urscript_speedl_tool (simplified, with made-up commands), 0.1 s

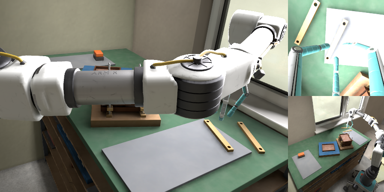R 295 392 707, 0 100 0, -99 0 -14, 39, tips 0 -26 200, 22 13 200, -22 13 199. Base. Camera 1290, 4 44 90, 100 -8 0

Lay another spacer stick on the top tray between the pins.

speedl(in_tool([-0.007, 0.004, 0.079, -0.01, 0.00, -0.14]), a=5)
rq_move(197)
set_thumb([0.000, 0.000, 0.000])
set_index([0.000, 0.000, 0.000])
set_middle([0.000, 0.000, 0.000])
set_base([0.000, 0.000, 0.00])
